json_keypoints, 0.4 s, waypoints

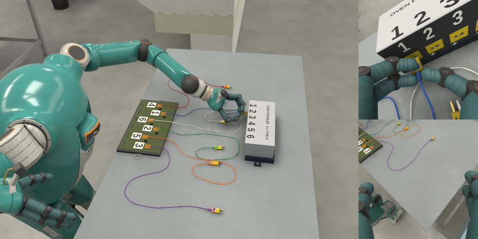R 185 -403 268, 63 43 -64, 54 -84 -3, 126, tips 0 -75 146, 12 74 147, -12 74 147. L 701 177 40, 85 -17 -50, -42 -79 -45, 4, tips 0 12 128, 12 -9 130, -12 -8 128. Base. Camera 508 -937 923, -4 78 -63, 100 1 -5
{"right": {"points": [108.7, -455.0, 345.1, 145.4, -341.9, 270.4, 224.2, -464.9, 265.7], "thumb": [0.0, -74.9, 145.6], "index": [11.5, 73.6, 146.7], "middle": [-11.5, 73.6, 146.7]}, "left": {"points": [598.5, 197.6, 99.3, 695.6, 167.6, 34.4, 705.7, 186.6, 45.1], "thumb": [0.0, 12.4, 127.7], "index": [11.5, -9.2, 130.3], "middle": [-11.5, -8.2, 128.4]}, "base": [0.0, 0.0, 0.000]}

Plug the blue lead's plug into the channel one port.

{"right": {"points": [110.6, -455.3, 344.8, 147.2, -342.1, 270.0, 226.0, -465.1, 265.2]}, "left": {"points": [610.2, 195.9, 99.9, 708.3, 167.3, 36.2, 716.9, 183.5, 45.4], "thumb": [0.0, 9.7, 127.4], "index": [11.5, -8.6, 130.1], "middle": [-11.5, -7.6, 129.5]}, "base": [0.3, 0.1, 0.000]}
